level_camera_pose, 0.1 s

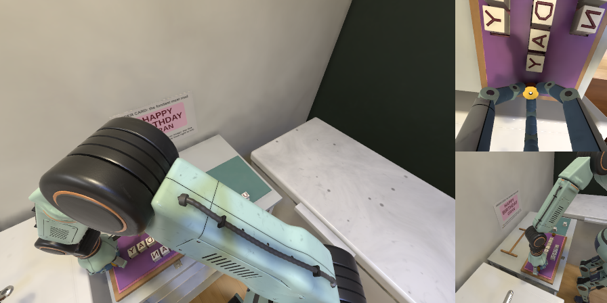R -356 675 153, 0 100 1, 22 1 -98, 21, tips 0 -19 146, 15 9 146, -16 9 147. Base. Camera 1544, 0 73 68, 100 0 0
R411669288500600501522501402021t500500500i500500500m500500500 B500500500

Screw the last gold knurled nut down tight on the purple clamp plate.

R411669289499600501471501404006t500509496i487492493m515490492
